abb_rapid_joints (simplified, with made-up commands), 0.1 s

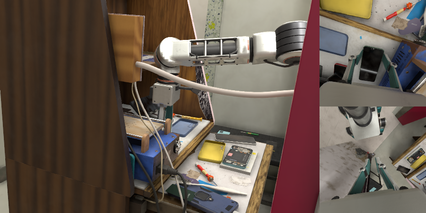R joints 140 -3 -111 112 -64 68 -108, 316 50 311, 0 -1 -100, 0 100 -1, 20. L joints 69 18 78 32 87 99 143, 602 663 22, 0 0 -100, -68 73 0, 71. Torso joints 297. Camera -190 1132 387, 84 -47 -28, -47 -88 7
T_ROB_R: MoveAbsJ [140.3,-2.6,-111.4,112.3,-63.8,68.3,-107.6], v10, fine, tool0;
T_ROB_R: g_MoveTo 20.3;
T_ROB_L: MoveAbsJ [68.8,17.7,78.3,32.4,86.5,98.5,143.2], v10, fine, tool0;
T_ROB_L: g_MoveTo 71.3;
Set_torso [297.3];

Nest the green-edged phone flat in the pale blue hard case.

T_ROB_R: MoveAbsJ [140.3,-2.5,-111.4,112.4,-63.8,68.2,-107.6], v10, fine, tool0;
T_ROB_L: MoveAbsJ [69.4,14.6,78.0,39.2,84.9,101.9,138.8], v300, fine, tool0;
T_ROB_L: g_MoveTo 61.4;
